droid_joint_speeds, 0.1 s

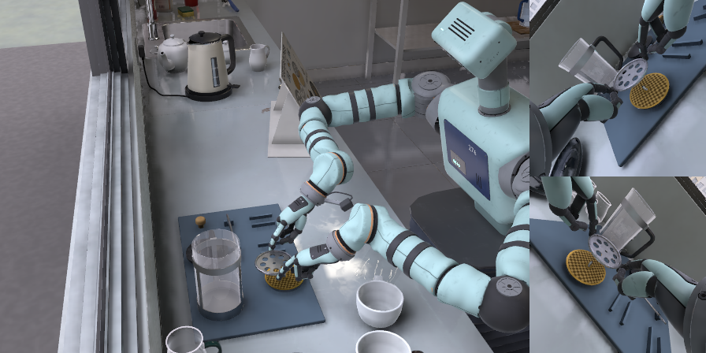R joints 88 38 -70 106 66 -95 110, 567 8 54, 12 6 -99, 98 15 13, 0, tips 28 66 79, 24 91 102, 4 34 54. L joints 71 62 -56 117 65 -80 86, 571 145 54, 12 -6 -99, -97 21 -13, 0, tips 28 -66 79, 24 -95 101, 5 -34 54. Torso joints 151. Base. Camera 866 1032 889, -20 -83 -52, -97 25 -2

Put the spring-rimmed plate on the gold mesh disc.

[-0.04, -0.01, -0.03, 0.06, -0.05, -0.03, 0.07, 1.00, 0.000, 0.000, 0.000, 0.000, 0.000, 0.000, 0.000, 0.000, 0.000, -0.07, 0.02, -0.01, 0.08, -0.07, 0.00, 0.06, 1.00, 0.000, 0.000, 0.000, 0.000, 0.010, 0.009, 0.000, 0.000, 0.000, 0.000, 0.000, 0.000, 0.00]
